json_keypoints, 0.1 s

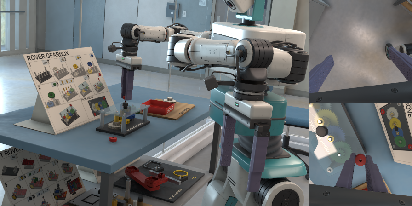R 373 -377 950, 0 0 -100, 28 -96 0, 23. L 314 517 994, 0 0 -100, 0 -100 0, 128. Base. Camera 756 1340 1351, -27 -93 -23, -96 26 8
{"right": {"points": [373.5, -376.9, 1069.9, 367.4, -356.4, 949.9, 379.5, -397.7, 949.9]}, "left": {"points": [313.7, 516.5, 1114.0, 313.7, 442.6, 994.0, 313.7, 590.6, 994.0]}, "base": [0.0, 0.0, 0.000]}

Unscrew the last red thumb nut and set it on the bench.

{"right": {"points": [373.0, -379.1, 1088.9, 371.0, -369.4, 968.9, 374.8, -389.0, 968.9]}, "base": [-0.2, 0.0, 0.000]}
